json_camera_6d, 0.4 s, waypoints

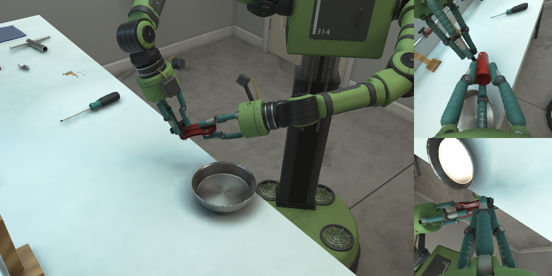R -65 -32 993, 36 78 52, -93 36 10, 24. L 0 -25 1010, -92 15 37, 22 -59 78, 27. Camera 712, 0 -80 -60
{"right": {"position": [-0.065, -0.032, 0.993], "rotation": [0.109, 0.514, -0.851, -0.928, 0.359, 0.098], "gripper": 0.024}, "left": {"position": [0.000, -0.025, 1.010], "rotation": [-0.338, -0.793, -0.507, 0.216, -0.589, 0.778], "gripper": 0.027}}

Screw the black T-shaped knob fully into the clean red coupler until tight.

{"right": {"position": [-0.065, -0.033, 0.994], "rotation": [0.107, 0.510, -0.854, -0.927, 0.362, 0.100], "gripper": 0.064}, "left": {"position": [0.000, -0.026, 1.010], "rotation": [-0.335, -0.792, -0.510, 0.212, -0.591, 0.779], "gripper": 0.000}}
